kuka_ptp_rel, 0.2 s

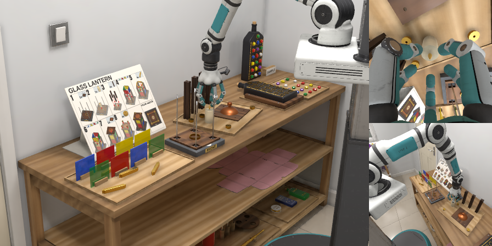R joints 30 64 89 0 27 -117, 538 -277 108, 0 0 -100, 4 100 0, 51, tips 0 -34 146, 32 -10 147, 20 27 146, -20 27 146, -32 -11 147. Torso joints 860. Base. Camera 100 2000 988, 22 -89 -39, -97 -24 1

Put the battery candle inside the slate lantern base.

PTP_REL {A1 0.05, A2 0.25, A3 -0.37, A4 0.01, A5 0.11, A6 -0.06}
GRIP(51.8)
